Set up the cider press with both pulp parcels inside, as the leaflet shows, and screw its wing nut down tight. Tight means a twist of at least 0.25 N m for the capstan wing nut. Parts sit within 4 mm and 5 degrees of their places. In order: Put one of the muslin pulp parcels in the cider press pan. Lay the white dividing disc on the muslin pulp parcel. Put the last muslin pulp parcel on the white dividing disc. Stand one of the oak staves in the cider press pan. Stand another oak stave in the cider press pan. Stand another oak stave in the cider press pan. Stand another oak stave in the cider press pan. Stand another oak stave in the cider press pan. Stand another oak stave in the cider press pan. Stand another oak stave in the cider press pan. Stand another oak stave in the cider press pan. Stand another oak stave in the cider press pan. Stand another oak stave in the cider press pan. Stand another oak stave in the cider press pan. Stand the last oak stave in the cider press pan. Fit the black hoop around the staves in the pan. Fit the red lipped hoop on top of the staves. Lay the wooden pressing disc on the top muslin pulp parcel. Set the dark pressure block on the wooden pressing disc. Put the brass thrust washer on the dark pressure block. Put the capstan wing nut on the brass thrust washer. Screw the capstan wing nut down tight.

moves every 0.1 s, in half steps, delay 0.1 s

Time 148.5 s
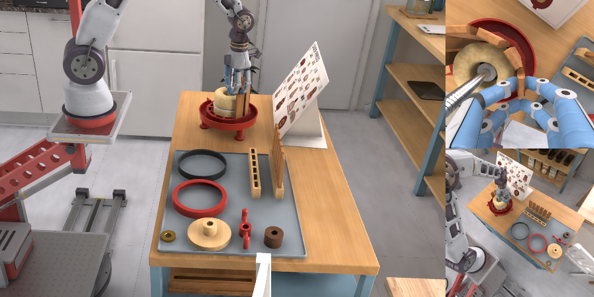C533 R524678611500600499550499413003t518493646i518512646m482505645r482496645e456552596

hold
R500498500t500523486i500464477m500468478r500532478
Rt500508496i500486494m500488494r500512494
R500498500t500499500i500500501m500500501r500500501
Ri500501500m500501500r500499500
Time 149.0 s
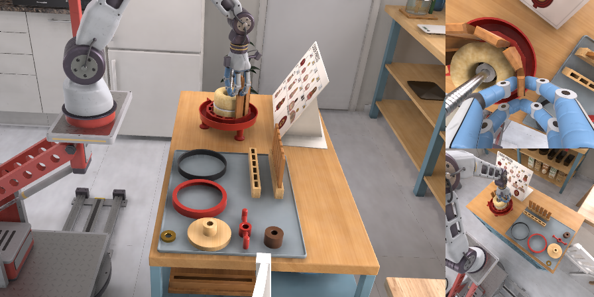C533 R524679611500600499550499413004t518492646i518512646m482505645r482495645e456552596

hold
R500498500t500500499i500500499m500500499r500500499
R500486500t500498499i500502499m500502499r500498499
R500474500t500494500i500505500m500507500r500493500
R500458500t500493500i500506500m500507501r500492501
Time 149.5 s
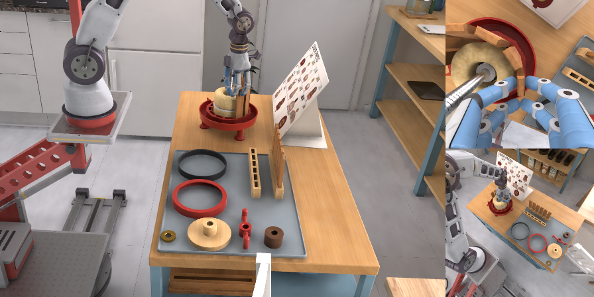C533 R524677611500600499550499413010t518489646i518515646m482508645r482492645e454551595

R501452496500498502500t500496500i500503500m500507501
R506442481500488502500t500499500i500500501m500504501r500496501
R515444460500478500500t500500501i500498501
R524468428500470500500i500497501
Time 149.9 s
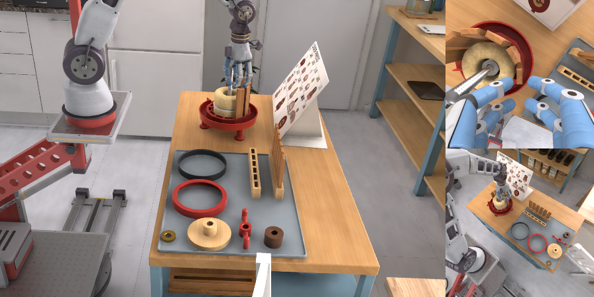C533 R524668610499600499553500415019t518484646i518519646m482515646r482485646e450549594

R533498399500466500500i500498499
R542516378500464502500i500499499
R543518374500464500500
R543520372498464500500
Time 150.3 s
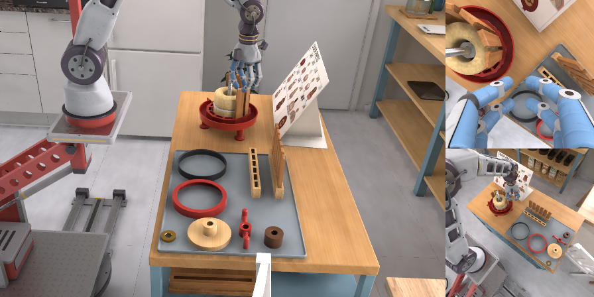C533 R530665592499600500571500429017t518484647i518516646m482516646r482484646e453550587

R543522372498464500500
R543520372500464500500
R545520373500464500500
R545520373498464500500
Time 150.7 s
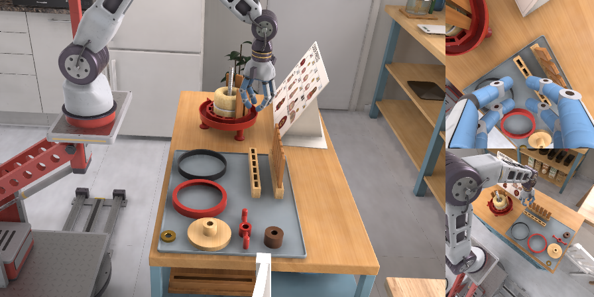C533 R540670563499600501587501452017t518484647i518517646m482516646r482484646e463557573

R545522373498464500500
R545520371500464500500
R544522375500464500500
R542530384498464498500
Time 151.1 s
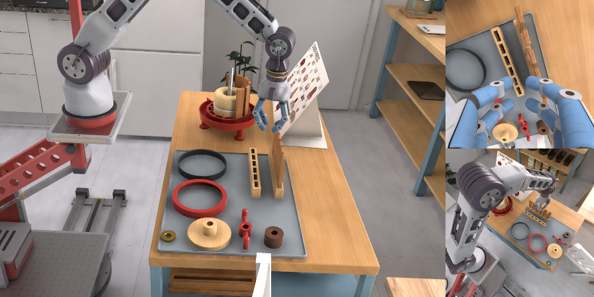C533 R550674537499600501597502475017t518484647i518517646m482516646r482484646e473567560

R536538404498466498500
R524544438498472500500
R513546470500480500500
R504530491
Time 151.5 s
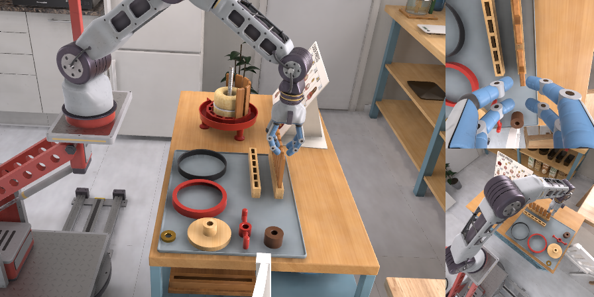C533 R556682520499600501600501497017t518484647i518517646m482516646r482484646e479577552

hold
hold
hold
R500514500
